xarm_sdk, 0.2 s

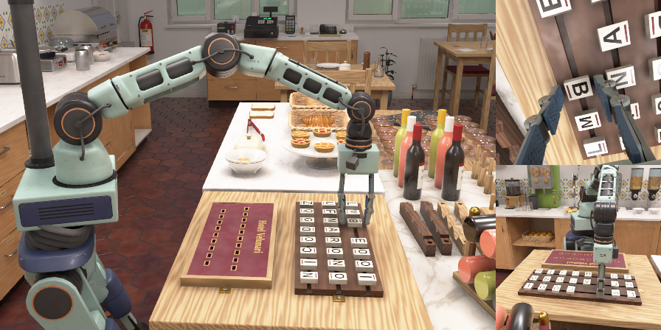R 683 -102 36, 0 -1 -100, -95 30 0, 47. Base. Camera 131 -1329 629, 21 92 -33, 97 -22 -1
arm.set_servo_cartesian([683.0, -101.6, 35.6, -179.9, -0.4, -107.5])
arm.set_gripper_position(292)
base.move(0.0, 0.0, 0.0)

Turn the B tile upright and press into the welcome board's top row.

arm.set_servo_cartesian([683.0, -101.6, 32.6, -179.9, -0.4, -107.4])
arm.set_gripper_position(162)
